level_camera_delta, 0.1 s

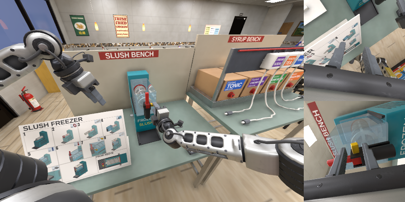R 15 324 441, -31 1 95, -1 100 -2, 33. L -210 214 335, 25 94 24, 86 -10 -50, 38. Base. Head 30 33. Camera 580, 0 54 84, 100 0 0

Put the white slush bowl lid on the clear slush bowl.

R520499469499500501500 L500500500 B500500500
